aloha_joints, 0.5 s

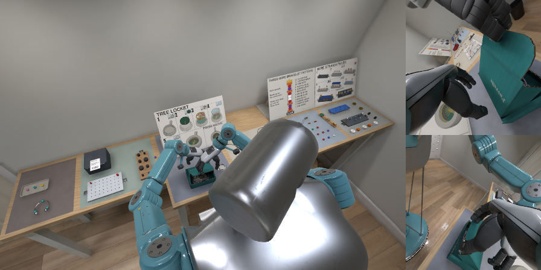R joints 42 13 -36 97 66 -95 -32, 406 -28 155, -18 1 -98, 5 100 0, 61, tips 15 9 125, 21 84 125, 4 85 126. L joints 56 12 -57 67 70 -62 -55, 528 1 79, 14 0 -99, -3 100 -1, 60, tips 15 -9 124, 21 -84 125, 4 -84 125. Torso joints 360. Base. Camera -36 188 966, 61 -25 -75, -38 -93 0
[0.970, 0.205, -0.989, 1.161, 1.226, -1.090, -0.954, 0.62, 0.015, -0.009, 0.124, 0.021, -0.084, 0.125, 0.004, -0.084, 0.125, 0.732, 0.235, -0.629, 1.686, 1.161, -1.651, -0.565, 0.63, 0.015, 0.009, 0.125, 0.021, 0.084, 0.125, 0.004, 0.085, 0.126, 0.360, 0.000, 0.000, 0.000]

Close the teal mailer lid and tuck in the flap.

[0.928, 0.199, -1.002, 1.166, 1.197, -1.047, -0.954, 0.62, 0.015, -0.009, 0.124, 0.022, -0.084, 0.126, 0.004, -0.085, 0.125, 0.731, 0.235, -0.629, 1.685, 1.160, -1.651, -0.566, 0.63, 0.015, 0.008, 0.124, 0.021, 0.085, 0.125, 0.003, 0.085, 0.126, 0.360, 0.000, 0.000, 0.000]
